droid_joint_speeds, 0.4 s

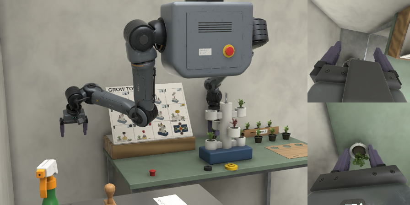R joints 74 25 -124 46 -49 15 21, 575 -340 40, 0 0 -100, -98 -18 0, 50. L joints 15 -11 38 104 56 -88 -96, 448 460 151, 43 0 -90, 0 -100 0, 94. Torso joints 558. Base. Camera -1402 675 624, 93 -31 -18, -32 -95 -2

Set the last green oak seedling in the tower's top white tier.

[0.00, 0.00, 0.00, 0.00, 0.00, 0.00, 0.00, 0.51, 0.00, 0.00, 0.00, 0.00, 0.00, 0.00, 0.00, 0.00, 0.000, 0.000, 0.000, 0.000]
